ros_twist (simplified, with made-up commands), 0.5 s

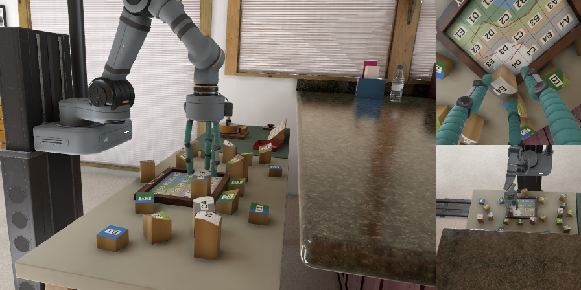R 507 -118 91, 0 0 -100, 0 100 0, 60. Base. Camera 726 -951 361, -21 95 -23, 97 22 4

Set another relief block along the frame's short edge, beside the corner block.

twist: {linear: {x: 0.043, y: 0.109, z: 0.057}, angular: {x: 0.00, y: 0.01, z: -0.16}}
gripper: {position: 0.066}
cmd_vel: {linear: {x: 0.000, y: 0.000}, angular: {z: 0.000}}
